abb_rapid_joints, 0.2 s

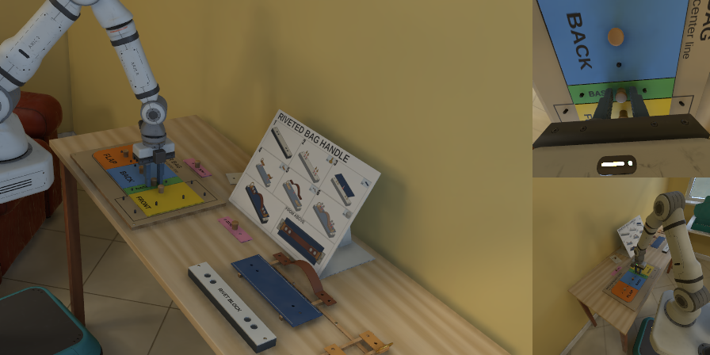R joints 38 33 126 0 21 -119, 391 -256 31, 0 0 -100, 99 -15 0, 27. Torso joints 501. Camera -551 -1620 955, 63 61 -47, 73 -68 9
MoveAbsJ [37.7,33.2,125.8,0.1,21.0,-119.3], vmax, fine, tool0;
g_MoveTo 27.4;
Set_torso [501.4];

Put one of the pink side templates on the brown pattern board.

MoveAbsJ [37.7,31.4,125.9,0.1,22.7,-119.2], vmax, fine, tool0;
